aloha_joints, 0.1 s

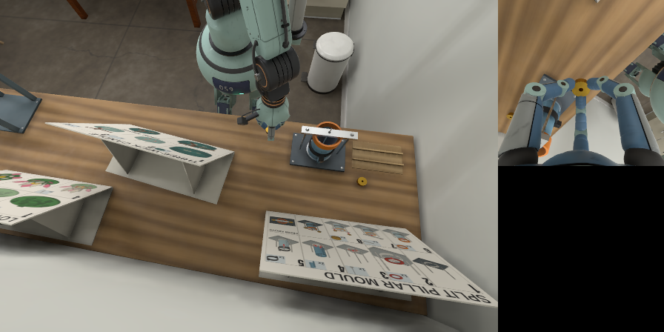R joints -31 13 133 -10 28 -147, 284 180 109, 1 -1 -100, -99 -11 -1, 20, tips 0 -19 145, 16 9 145, -15 8 144. Torso joints 281. Base. Camera 628 203 731, -32 -11 -94, -16 99 -6
[-0.549, 0.227, 2.315, -0.168, 0.489, -2.559, 0.14, 0.000, -0.019, 0.145, 0.016, 0.009, 0.145, -0.015, 0.008, 0.144, 0.281, 0.000, 0.000, 0.000]

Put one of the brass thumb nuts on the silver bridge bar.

[-0.616, 0.151, 2.246, -0.134, 0.643, -2.611, 0.04, 0.000, -0.001, 0.136, -0.006, -0.004, 0.131, 0.006, -0.003, 0.131, 0.281, 0.000, 0.000, 0.000]
